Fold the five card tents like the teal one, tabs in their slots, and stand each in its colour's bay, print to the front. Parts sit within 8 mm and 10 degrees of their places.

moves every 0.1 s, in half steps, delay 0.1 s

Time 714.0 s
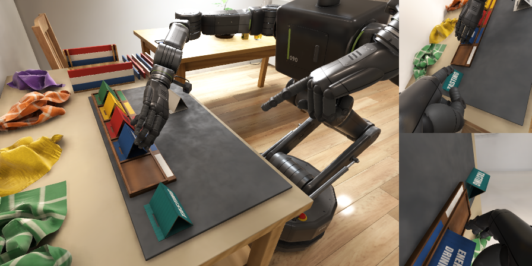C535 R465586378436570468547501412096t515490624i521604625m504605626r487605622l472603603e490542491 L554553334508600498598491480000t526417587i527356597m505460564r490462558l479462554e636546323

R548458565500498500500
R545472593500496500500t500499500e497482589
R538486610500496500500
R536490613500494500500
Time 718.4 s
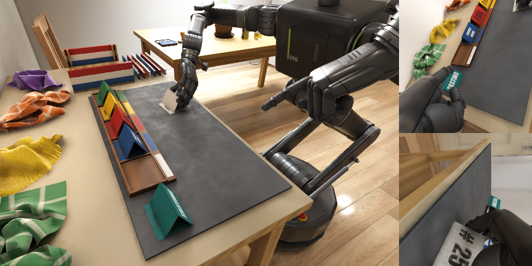C535 R481596441439570461555501416091t515494625i521601626m504598626r487596622l472596606e508542553 L554553334509600498598491480000t526417587i527356597m505460564r490462558l479462554e636546323

Ri500499500
R501490503t500503501
R502480501i500501500
R502466496
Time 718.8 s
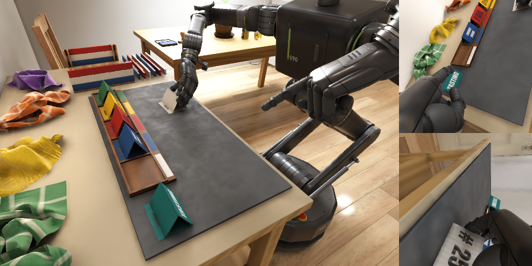C535 R481594441439570461555501416091t515493625i521600626m504598626r487596622l472596606e508542553 L554553334509600498598491480000t526417587i527356597m505460564r490462558l479462554e636546323

R504458484
R507464458
R513480432500502500500
R516492408500504500500
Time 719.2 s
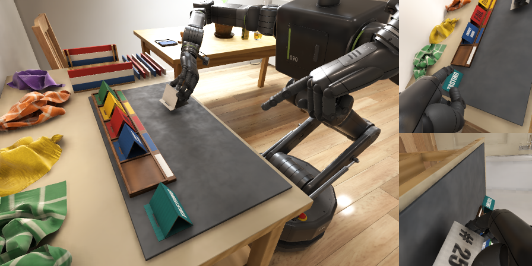C535 R483588431439570462554501416090t515494625i521602626m504598626r487596622l472596606e504541547 L554553334509600498598491480000t526417587i527356597m505460564r490462558l479462554e636546323

R518496396500504500500
R520496388499504502500e446514386
R519496387499504502500
R519498387499504502500
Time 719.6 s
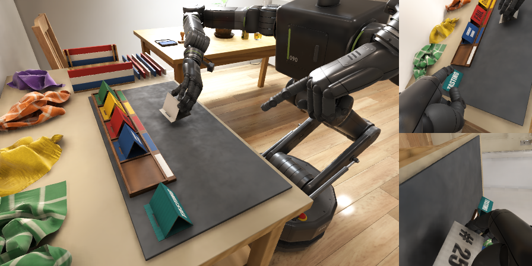C535 R486588412438570464552502415090t515495625i521602626m504598626r487596622l472596606e493544526 L554553334509600498598491480000t526417587i527356597m505460564r490462558l479462554e636546323

R519498390500504500500
R519498390500504500500
R519496390497504501500
R519498390497504501500e501508382
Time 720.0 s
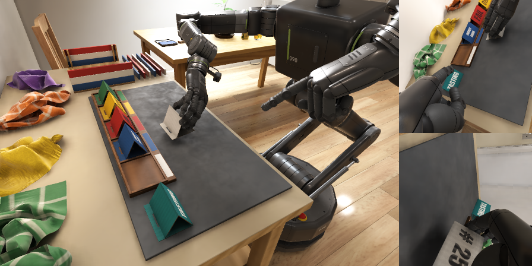C535 R490588388437570466549501413090t515495625i521602626m504598626r487596622l472596606e490547503 L554553334509600498598491480000t526417587i527356597m505460564r490462558l479462554e636546323

R518498389
R508496390499504502500
R495498392
R463498409
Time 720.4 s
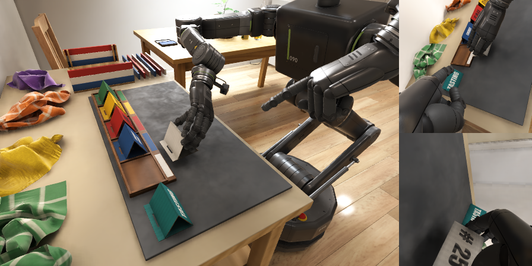C535 R490589366436570467547502412090t515495625i521602626m504598626r487596622l472596606e492547481 L554553334509600498598491480000t526417587i527356597m505460564r490462558l479462554e636546323

R432496424
R413496443
R418496455
R436496472
